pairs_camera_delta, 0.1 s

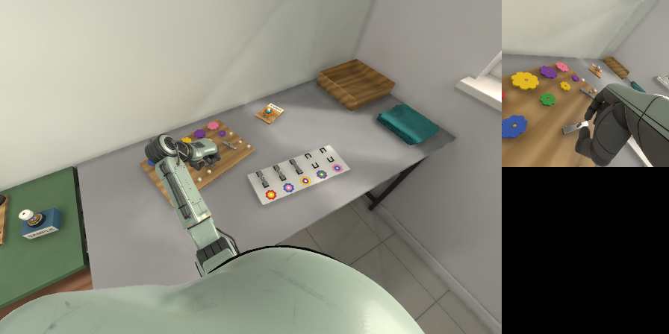R -173 -16 880, 5 54 84, 66 -65 37, 6, tips 22 38 129, 24 75 131, 8 52 90, -13 49 80. Base. Head 24 54. Camera 741, 0 -59 -81

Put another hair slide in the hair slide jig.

position x=-2 y=+0 z=+10 rotation rx=+0.1 ry=-0.1 rz=+0.3 grip=-1 thumb thumb_x=+0 thumb_y=+0 thumb_z=+0 index index_x=+0 index_y=+0 index_z=+0 middle middle_x=+0 middle_y=+0 middle_z=-1 ring ring_x=+0 ring_y=+0 ring_z=-1
